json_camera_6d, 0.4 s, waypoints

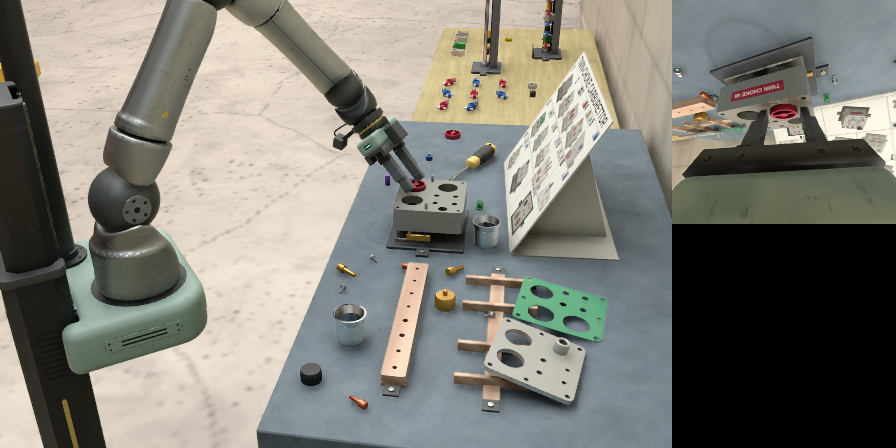R 149 -86 1548, 61 79 10, 44 -43 79, 46. Base. Camera 746, -4 -88 -47
{"arm": {"position": [0.149, -0.086, 1.548], "rotation": [-0.662, 0.439, 0.607, 0.436, -0.434, 0.789], "gripper": 0.046}, "base": [0.000, 0.000, 0.000]}

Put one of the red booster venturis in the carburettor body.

{"arm": {"position": [0.150, -0.089, 1.546], "rotation": [-0.738, 0.320, 0.594, 0.444, -0.433, 0.785], "gripper": 0.046}, "base": [0.000, 0.000, 0.000]}
